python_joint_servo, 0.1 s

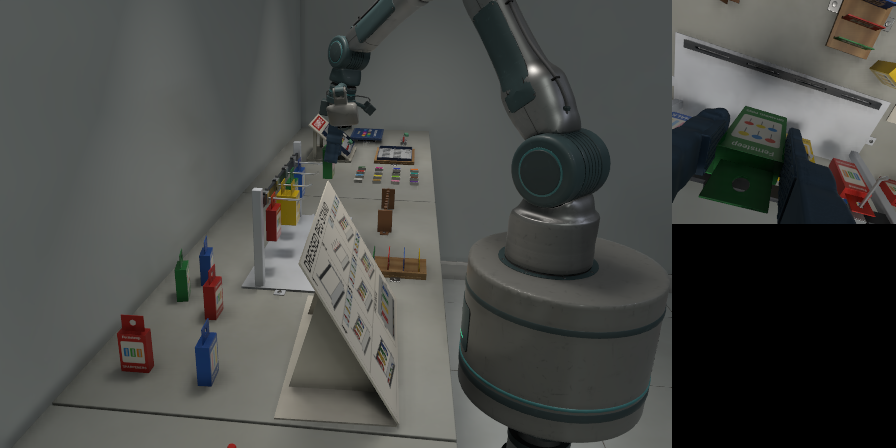R joints 35 29 96 8 49 -50, 533 -316 250, 15 3 -99, -17 99 0, 49. Torso joints 220. Base. Camera 127 1090 611, 25 -90 -34, -96 -27 1
arm.servo_j([0.608, 0.512, 1.673, 0.147, 0.848, -0.866])
arm.gripper.move(0.049)
torso.move(0.220)
base.move(0.000, 0.000, 0.000)

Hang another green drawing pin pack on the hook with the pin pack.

arm.servo_j([0.660, 0.575, 1.671, 0.154, 0.789, -0.922])
arm.gripper.move(0.039)
